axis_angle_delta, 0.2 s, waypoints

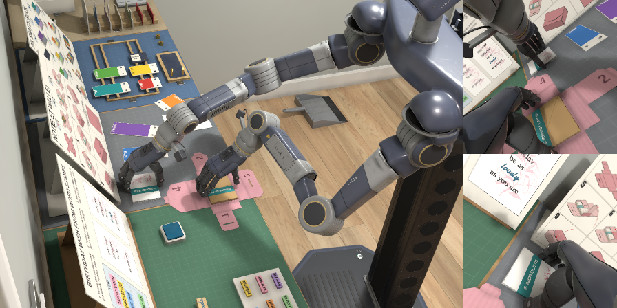R 711 -78 814, 0 0 -100, 99 11 0, 75, tips 15 3 125, 21 92 126, 4 93 125, -12 91 122, -27 88 109. L 503 -47 824, 0 0 -100, -99 -16 0, 92, tips 15 7 124, 21 -101 125, 4 -100 125, -13 -100 122, -28 -99 105. Base. Camera 744 1200 2055, -16 -73 -66, -98 17 5

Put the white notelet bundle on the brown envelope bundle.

right position: 0.0 -0.1 -0.2; rotation: -0.09 0.99 -0.10 0.4; gripper: 6.0; thumb: 0.0 0.8 0.1; index: 0.0 -0.6 0.0; middle: 0.0 0.0 0.0; ring: 0.0 -0.1 0.0; little: -0.1 0.1 0.0
left position: 0.0 0.0 2.4; rotation: 0.28 0.68 -0.68 0.1; thumb: 0.0 0.0 0.0; index: 0.0 0.0 0.0; middle: 0.0 -0.1 0.0; ring: 0.0 -0.1 0.0; little: 0.0 -0.1 0.0
base: 0.0 0.0 0.0
